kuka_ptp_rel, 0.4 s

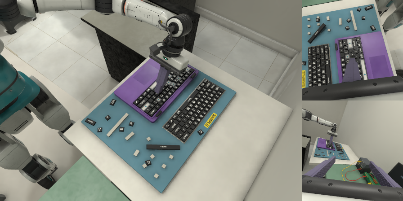R joints 6 28 28 129 -85 80 -50, 432 -205 1116, 54 82 -19, 83 -48 29, 128. L joints 57 61 -48 68 -88 96 -91, 489 433 904, -2 -35 -94, -100 5 1, 0. Torso joints 380. Base. Camera 747 79 1559, -33 39 -86, 79 62 -2

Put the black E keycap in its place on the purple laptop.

R: PTP_REL {A1 0.04, A2 -0.01, A3 -0.13, A4 -0.03, A5 -0.10, A6 -0.04, A7 0.00}
L: PTP_REL {A1 3.61, A2 -3.75, A3 -0.79, A4 2.25, A5 0.89, A6 6.35, A7 -6.05}
L: GRIP(23.0)
SET_base({forward 0.3, left 0.0, turn_left -0.01})
